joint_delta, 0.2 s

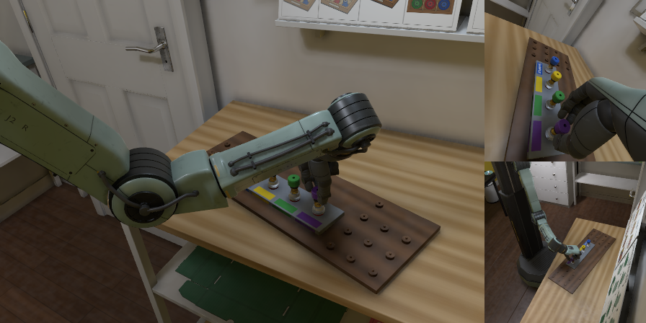R joints 24 28 75 38 -100 -82, 634 -110 891, 1 0 -100, 41 91 0, 29, tips 19 32 149, 31 80 150, 9 80 150, -14 48 80. Torso joints 706. Base. Camera 142 -632 1473, 43 70 -57, 80 -58 -12

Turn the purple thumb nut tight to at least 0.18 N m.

R487571379493426324499t500500500i500499500m500500500r500500499 B500500500
